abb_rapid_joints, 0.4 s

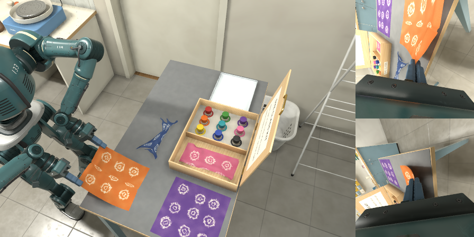R joints 89 43 -123 133 -161 76 19, 430 -153 91, 71 1 -70, -70 -2 -71, 2. L joints 105 3 -133 121 -139 76 -133, 428 33 91, 71 2 -70, -70 -2 -71, 2. Torso joints 422. Base. Camera 1017 -402 1091, -27 55 -79, 92 38 -5
T_ROB_R: MoveAbsJ [89.4,43.2,-122.7,132.9,-161.1,76.4,19.1], vmax, fine, tool0;
T_ROB_R: g_MoveTo 1.7;
T_ROB_L: MoveAbsJ [105.1,3.5,-132.6,120.9,-139.3,75.7,-132.5], vmax, fine, tool0;
T_ROB_L: g_MoveTo 1.7;
Set_torso [421.5];
Set_base [0.0,0.0,0.0];

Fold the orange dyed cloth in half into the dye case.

T_ROB_R: MoveAbsJ [94.6,44.6,-119.3,134.1,-151.3,75.3,14.5], vmax, fine, tool0;
T_ROB_R: g_MoveTo 0.1;
T_ROB_L: MoveAbsJ [110.3,6.3,-129.3,122.1,-132.6,72.5,-137.8], vmax, fine, tool0;
T_ROB_L: g_MoveTo 0.0;
Set_base [0.1,0.0,0.0];
